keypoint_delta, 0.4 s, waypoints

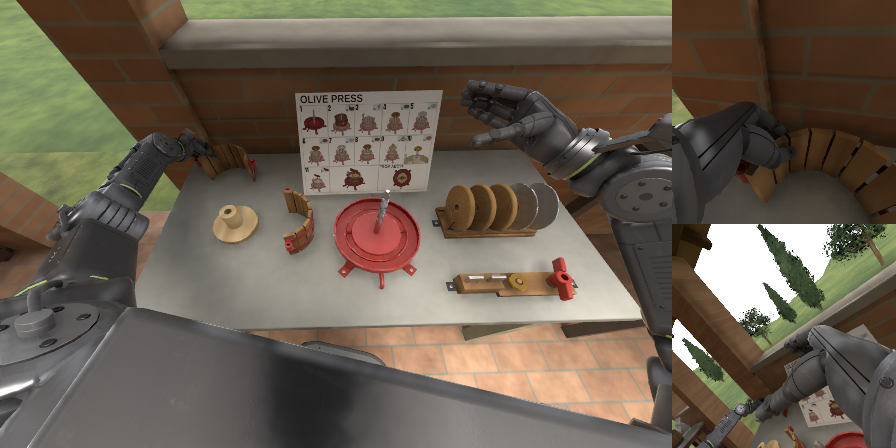R 194 172 299, -99 5 14, 13 -18 97, 81, tips 13 -10 103, 18 89 104, 3 90 105, -11 90 102, -24 88 86. L -420 507 627, 51 79 34, 55 1 -83, 2, tips 13 -32 104, 19 -47 106, 4 -46 105, -11 -43 103, -23 -42 92. Base. Camera 585, 0 83 55, 100 0 0

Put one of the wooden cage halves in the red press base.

R500500500 L499468500498499504503500496t505465479i497521489m500510494r501506497l500500500 B500500500
